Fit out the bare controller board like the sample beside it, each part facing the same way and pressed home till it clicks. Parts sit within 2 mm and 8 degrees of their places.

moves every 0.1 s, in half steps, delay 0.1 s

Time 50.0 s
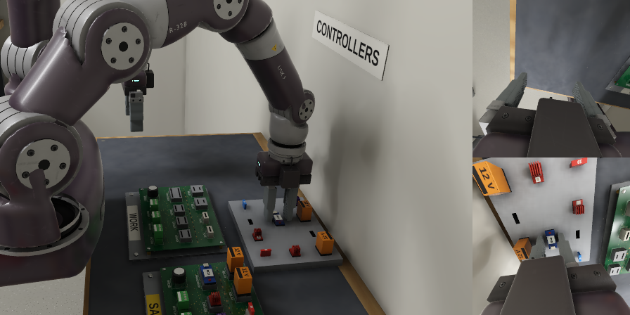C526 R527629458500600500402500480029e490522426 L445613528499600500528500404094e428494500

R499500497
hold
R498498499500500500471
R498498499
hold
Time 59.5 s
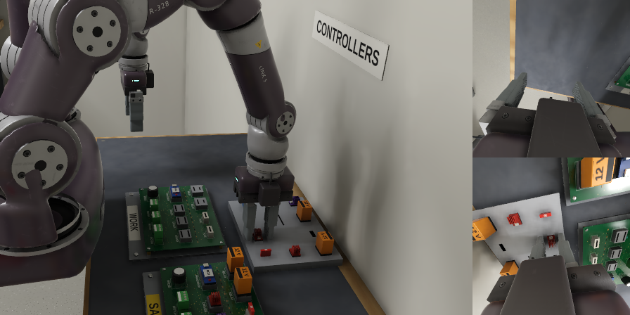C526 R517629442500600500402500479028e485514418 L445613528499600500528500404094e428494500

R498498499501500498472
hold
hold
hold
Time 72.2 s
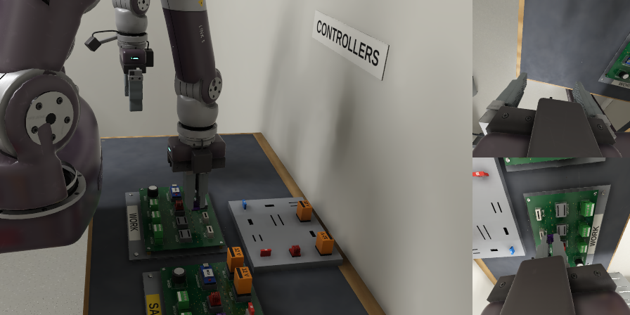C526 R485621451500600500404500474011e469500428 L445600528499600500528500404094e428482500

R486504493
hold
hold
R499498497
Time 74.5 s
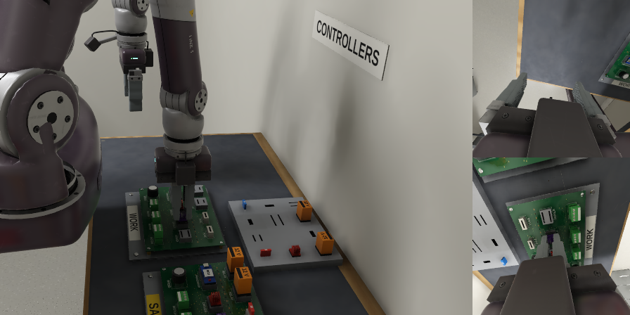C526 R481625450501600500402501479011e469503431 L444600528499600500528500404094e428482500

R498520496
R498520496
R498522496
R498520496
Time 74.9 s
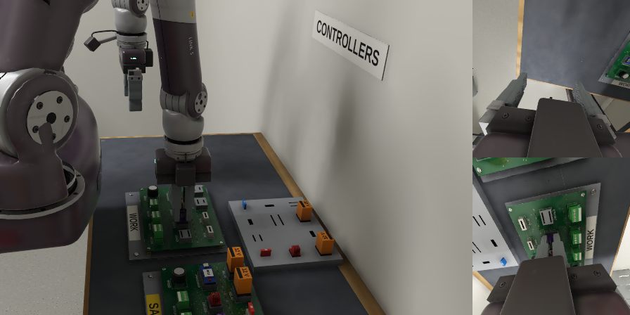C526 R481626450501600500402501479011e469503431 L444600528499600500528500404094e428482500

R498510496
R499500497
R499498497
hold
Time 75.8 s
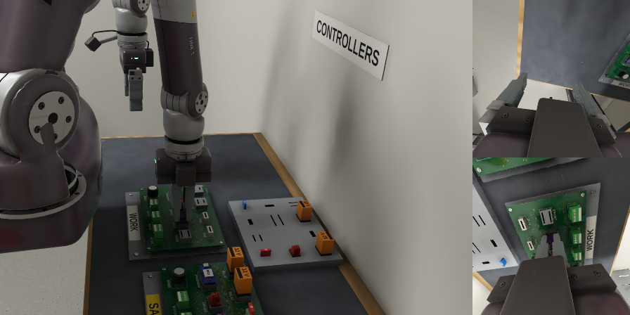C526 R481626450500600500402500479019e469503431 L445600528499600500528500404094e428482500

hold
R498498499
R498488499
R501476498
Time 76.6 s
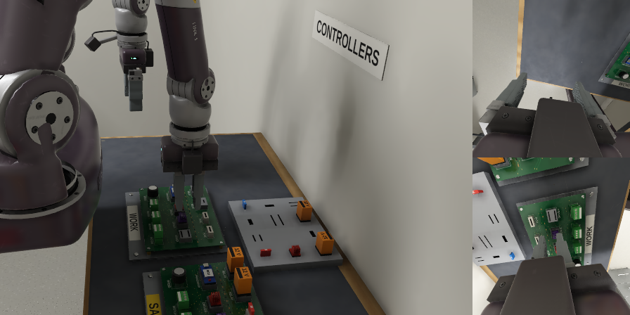C526 R485619448500600500402500479022e468498426 L444600528499600500528500404094e428482500

R587490467
R594494464500502500500
R596498466
R594500464
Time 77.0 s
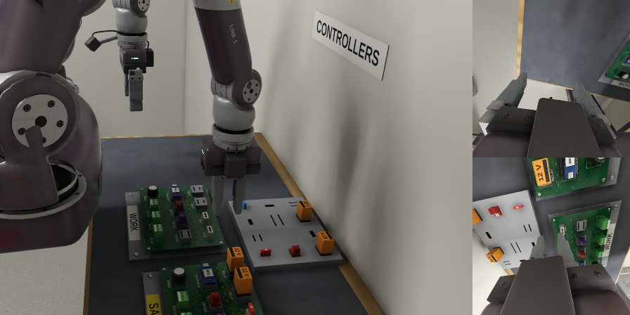C526 R504617441499600500402500479027e478498420 L445600528499600500528500404094e428482500

R595502463
R591504465
R581508470
R566510474
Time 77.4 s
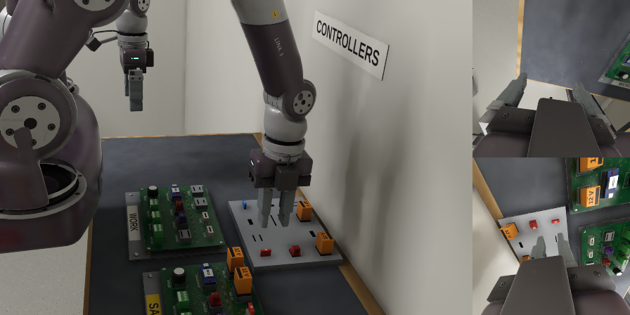C526 R525617434499600500402499479027e489502414 L445600528499600500528500404094e428482500

R543512483
R521512490
R508508496
hold
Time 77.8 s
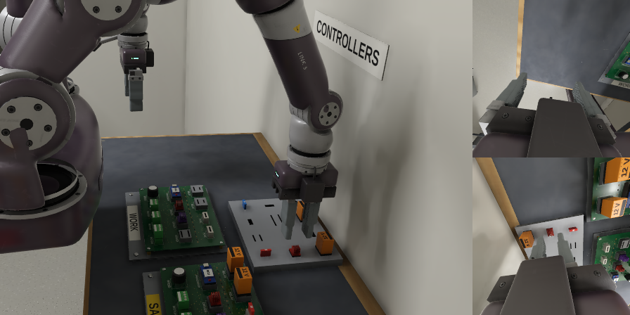C526 R533620431500600500402500479027e495507412 L445600528499600500528500404094e428482500

hold
hold
hold
R500510500
R500522500
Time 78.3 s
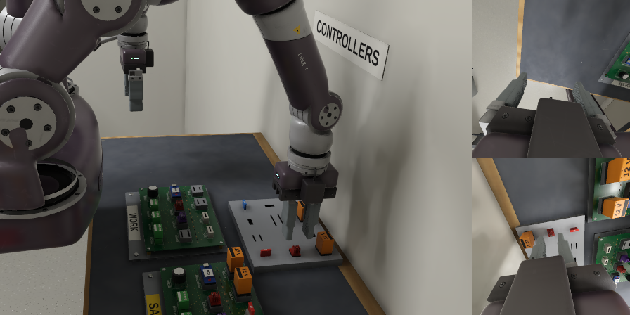C526 R533621431500600500402500479027e495508412 L445600528499600500528500404094e428482500

R500530500
R498532499
R498526499
R499514497
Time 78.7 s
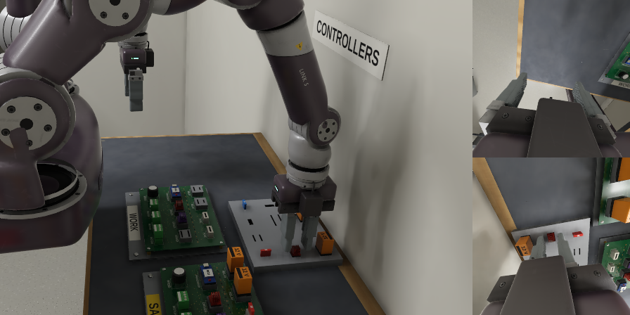C526 R533628431500600500402500479027e498513414 L445600528499600500528500404094e428482500

R499506497
hold
hold
R498498499500500500473
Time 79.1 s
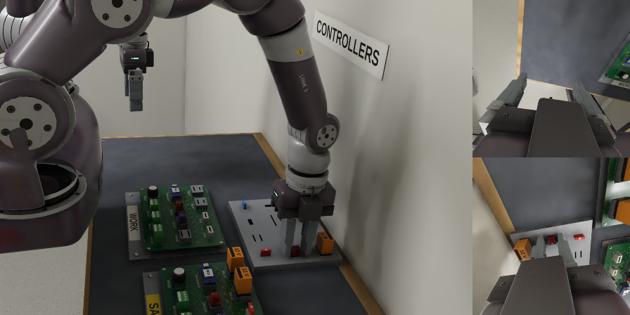C526 R533629431500600500402500479027e498514414 L445600528499600500528500404094e428482500

hold
hold
hold
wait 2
R498490499
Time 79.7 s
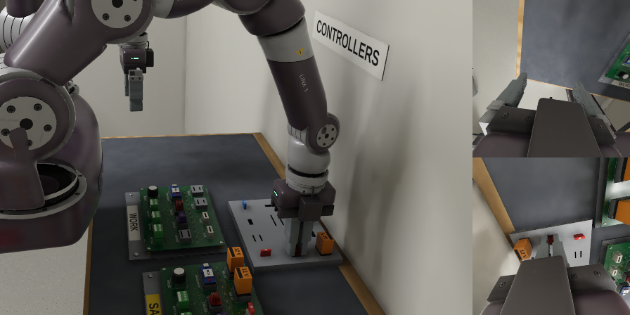C526 R533629431500600500402500479011e498514414 L445600528499600500528500404094e428482500

R496480499
R486470500
R467464502
R437468508
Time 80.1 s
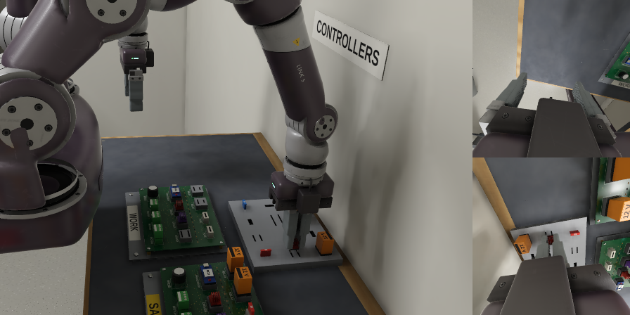C526 R531624432500600500402500479011e496510413 L445600528499600500528500404094e428482500

R410478512
R395488513
R389494514
R387498513
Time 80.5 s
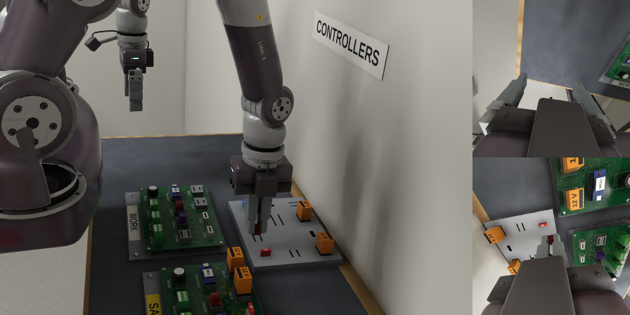C526 R512620435501600500402501479011e486502415 L445600528499600500528500404094e428482500

R390502513
R401506511
R415510508501498503500
R443514505
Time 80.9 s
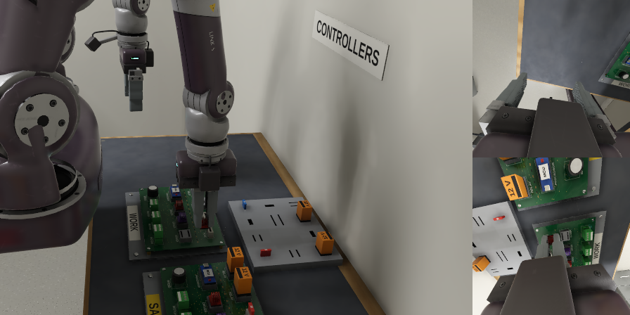C526 R490621438501600500402501479011e475498420 L445600528499600500528500404094e428482500

R469514503
R486510500
hold
hold
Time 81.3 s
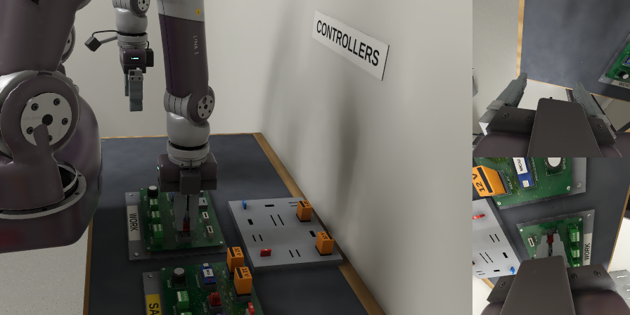C526 R484623438500600500402500478011e472499423 L445600528499600500528500404094e428482500

hold
hold
R498500499
R498502499
R499508497
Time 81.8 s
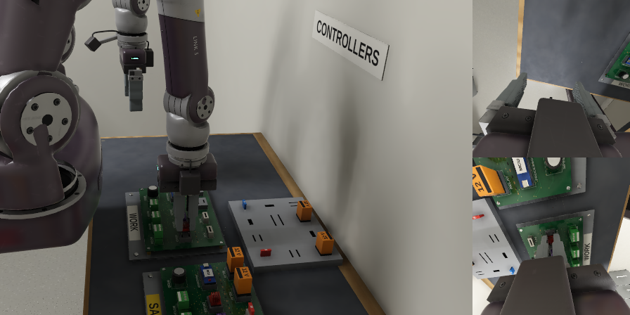C526 R484624438500600500402500479011e472499423 L445600528499600500528500404094e428482500

R499512497
R498514496
R497516498
hold
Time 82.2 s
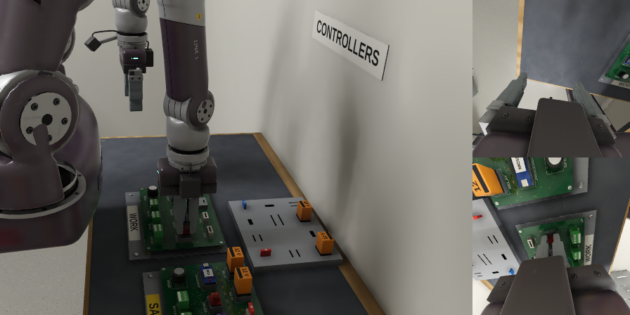C526 R484625438500600500402500479011e472501424 L444600528499600500528500404094e428482500

R498512496500500500500
hold
hold
R498510496
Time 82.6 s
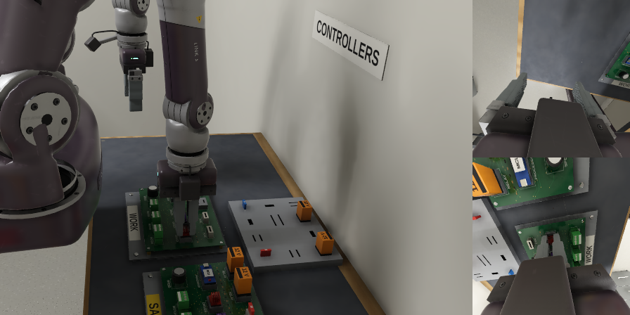C526 R484626438500600500402500479011e473501425 L444600528499600500528500404094e428482500

R497514498
R497516498
R497518498
R497520498
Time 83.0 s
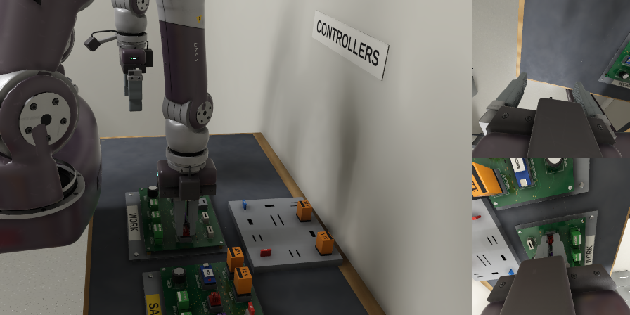C526 R484626438501600500402501479011e473502425 L444600528499600500528500404094e428482500

R497518498
R497508498
R498498499
hold
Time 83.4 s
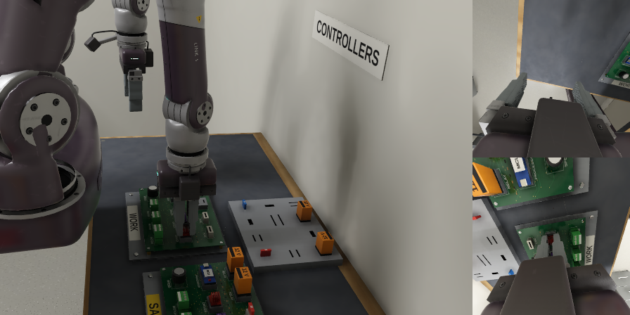C526 R484626438500600500402500479011e473501425 L445600528499600500528500404094e428482500

R498496499
hold
hold
R498496499500500500511
hold
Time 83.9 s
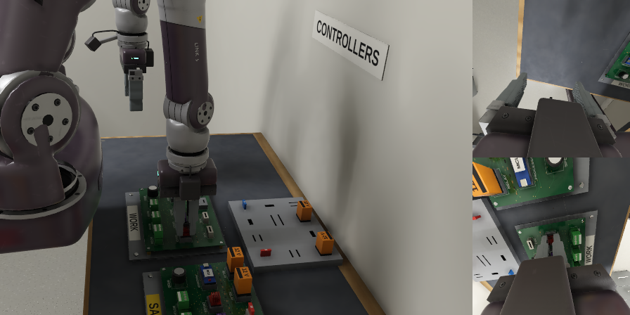C526 R484626438500600500402500479012e473501425 L445600528499600500528500404094e428482500

hold
hold
R499494497
R499482497
R507470497500490500500
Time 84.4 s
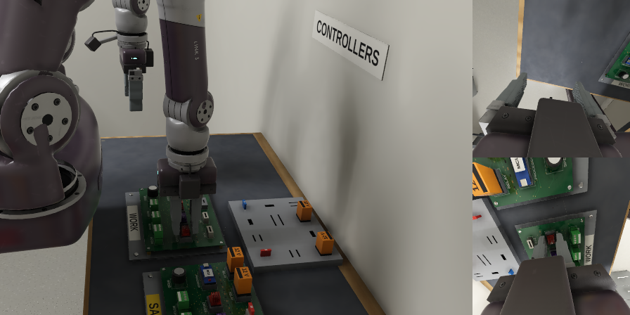C526 R484625439500600500402500479022e472501424 L445600528499600500528500404094e428482500

R519464493500474500500
R537468489500450500500
R559478484502424501500
R572488479502410501494
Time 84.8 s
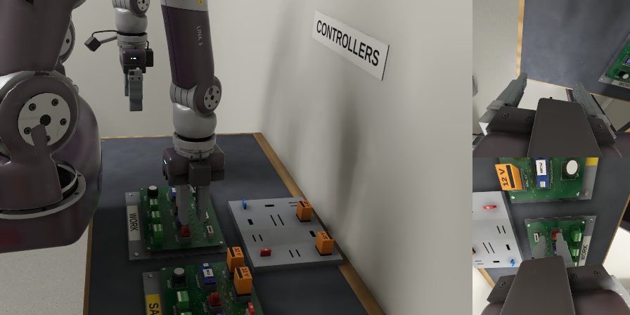C526 R488618438500600500409500459022e472496420 L444600528499600500528500404094e428482500

R577494479500406500500
R577498479500406500500
R577500479500406500500
R574504480500408500500
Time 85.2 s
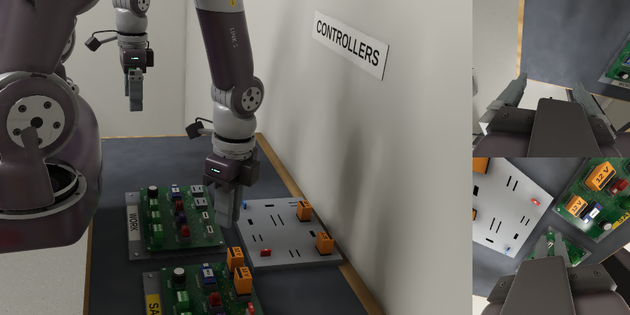C526 R504617433499600501455500411016e480497415 L445600528499600500528500404094e428482500

R571508480501412498500
R557514483499432497500
R536516490499466497500
R516512494499488497500
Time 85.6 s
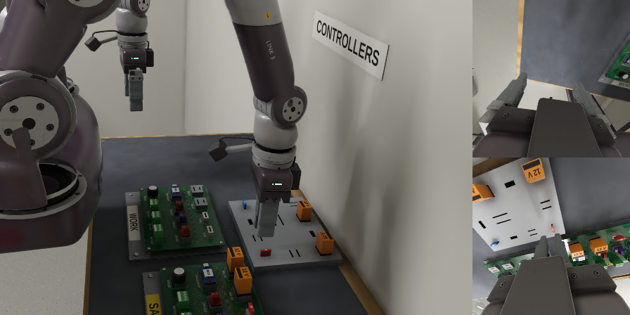C526 R520619429499600500518500402016e490503412 L445600528499600500528500404094e428482500

hold
R498500499500500500500
hold
hold
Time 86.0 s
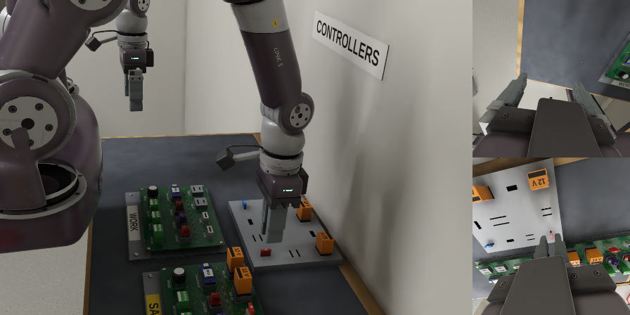C526 R521620429500600500521500402016e490503412 L445600528499600500528500404094e428482500

hold
hold
R501512498
R501524498
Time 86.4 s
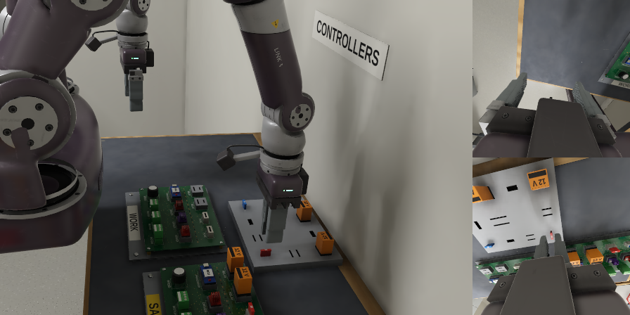C526 R522621429500600500521500402016e491504412 L445600528499600500528500404094e428482500

R498532499
R498532499
R498524499
R497516498
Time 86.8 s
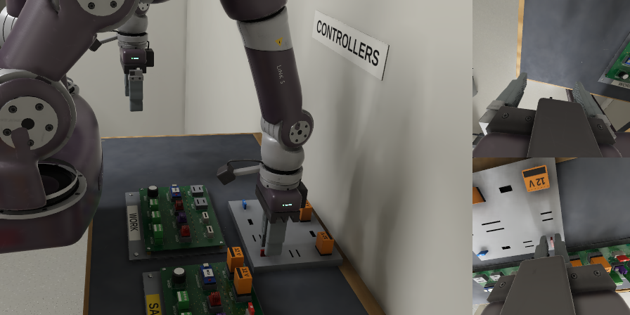C526 R522628429500600500521500402016e494509414 L445600528499600500528500404094e428482500

R497508498
hold
hold
R500498500500500500484
hold
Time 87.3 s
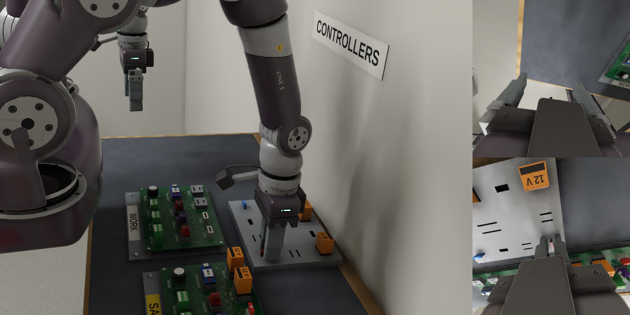C526 R522629429500600500521500402016e494510414 L445600528499600500528500404094e428482500

hold
hold
hold
hold
R499490497
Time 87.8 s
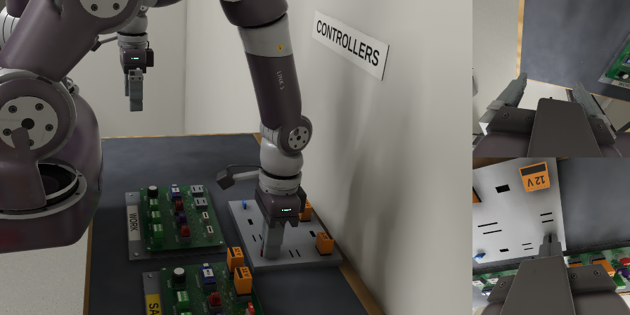C526 R522629429500600500521500402004e494510414 L445600528499600500528500404094e428482500

R498480499501504498500
R488470507500522500500
R474466517500542500500
R459472528500566500500
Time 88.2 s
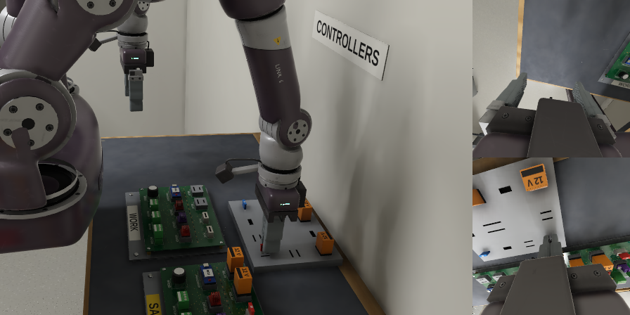C526 R521626430500600500514500401004e492507414 L445600528499600500528500404094e428482500

R448482537500584500500
R442490543500590500500
R441494545500592500500
R439498544500592500500
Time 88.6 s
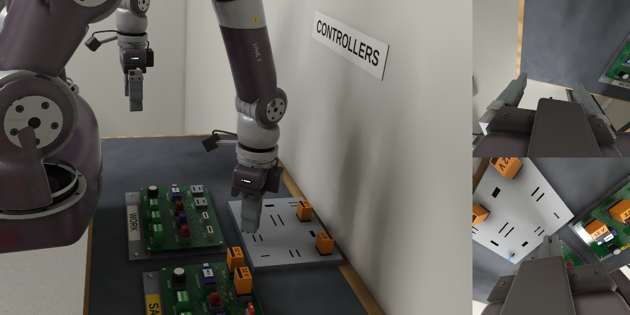C526 R511621438501600500458500409004e485503418 L445600528499600500528500404094e428482500

R442500543500592500500
R443502541502588501500
R445504538502582501500
R460506526500550500500
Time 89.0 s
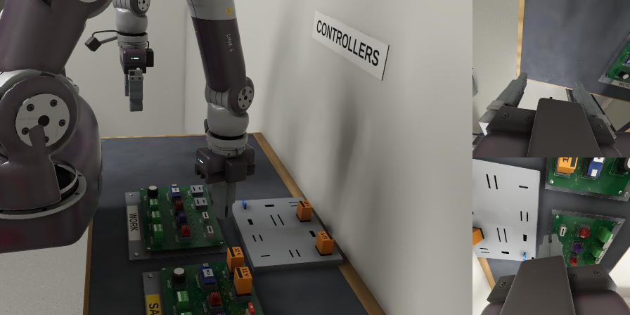C526 R498621447500600500410500456004e477502425 L445600528499600500528500404094e428482500

R476508518500522500500
R488504507
hold
R499500497
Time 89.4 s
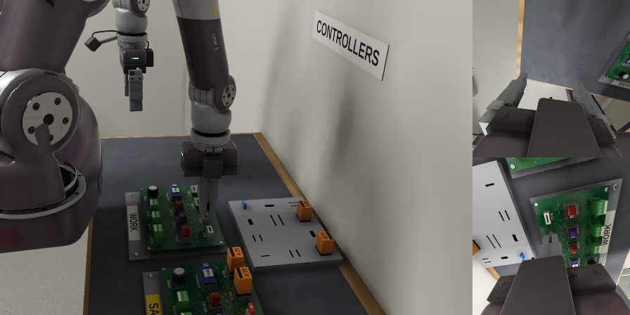C526 R492623452500600499402500479004e474503429 L445600528499600500528500404094e428482500

hold
hold
hold
hold
R499502497
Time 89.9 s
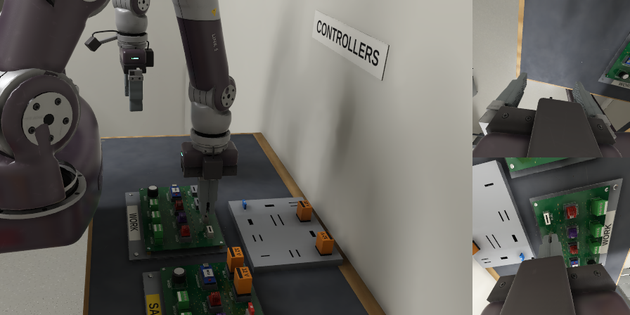C526 R492623452500600500402500479004e474503429 L445600528499600500528500404094e428482500

R499508497
R499512497
R499512497
R499512497
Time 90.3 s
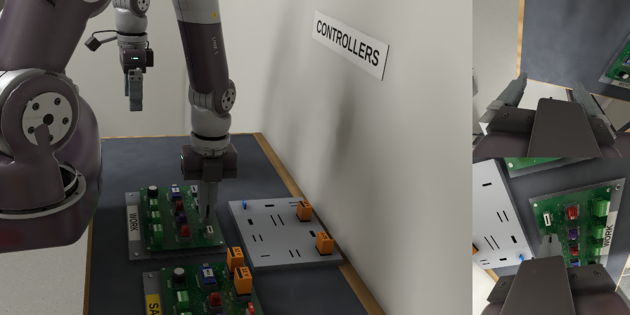C526 R493625452500600500402500479004e475504429 L444600528499600500528500404094e428482500

R499512497500500500500
hold
hold
R498514496
R498518496
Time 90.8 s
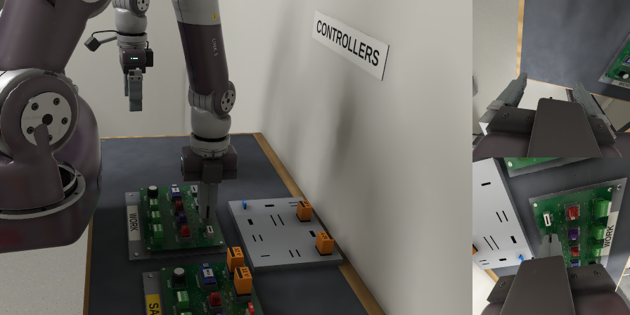C526 R493625452500600500402500479004e475504429 L444600528499600500528500404094e428482500

R498522496
R498520496
hold
hold
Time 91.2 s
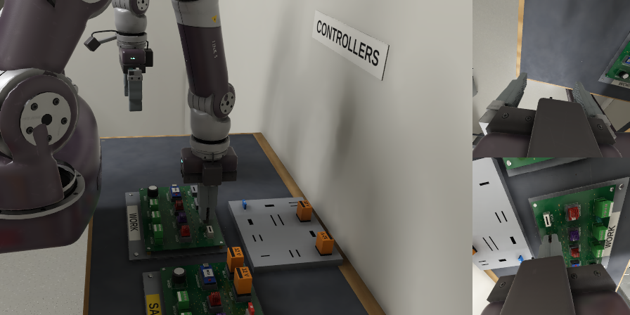C526 R493626452501600501402501479004e475505430 L444600528499600500528500404094e428482500

R498508499
R498498499
R498496499
hold
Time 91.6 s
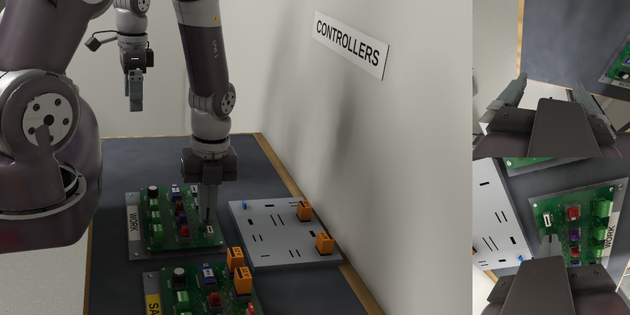C526 R493626452500600500402500479004e475505430 L445600528499600500528500404094e428482500

hold
R498496499500500500511
hold
hold
